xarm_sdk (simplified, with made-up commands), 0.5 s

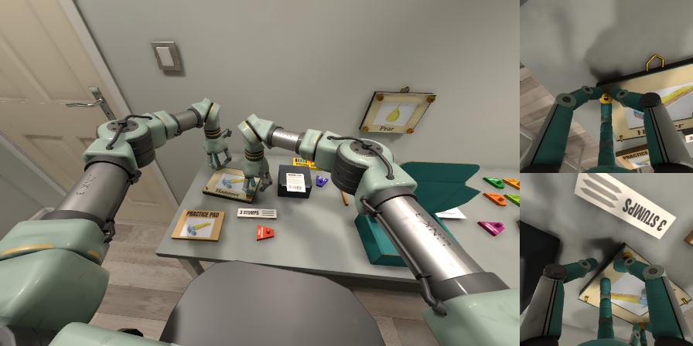R 542 110 43, 0 0 -100, -5 100 0, 29, tips 0 -23 146, 17 11 144, -21 10 147. L 650 290 38, -1 0 -100, 16 -99 0, 14, tips 0 15 146, 13 -7 146, -13 -7 146. Base. Camera 110 16 523, 73 13 -67, 17 -98 0
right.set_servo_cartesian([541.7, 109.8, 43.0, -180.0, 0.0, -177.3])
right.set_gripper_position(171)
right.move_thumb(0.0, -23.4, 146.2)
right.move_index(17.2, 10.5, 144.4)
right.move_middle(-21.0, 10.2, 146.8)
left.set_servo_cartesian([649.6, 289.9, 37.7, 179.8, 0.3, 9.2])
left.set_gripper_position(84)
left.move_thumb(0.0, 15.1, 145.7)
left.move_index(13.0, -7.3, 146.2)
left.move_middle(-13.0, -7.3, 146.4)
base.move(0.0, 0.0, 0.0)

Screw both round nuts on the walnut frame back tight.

right.set_servo_cartesian([541.1, 110.2, 41.8, -179.9, 0.0, -177.2])
right.set_gripper_position(195)
right.move_thumb(0.0, -23.5, 146.2)
right.move_index(22.5, 13.4, 148.2)
right.move_middle(-20.5, 11.3, 146.8)
left.set_servo_cartesian([649.7, 290.6, 37.9, 179.8, 0.3, 9.2])
left.set_gripper_position(0)
left.move_thumb(1.0, 7.1, 141.7)
left.move_index(2.3, -2.1, 140.3)
left.move_middle(-0.8, -2.5, 140.4)
base.move(0.0, 0.2, 0.0)
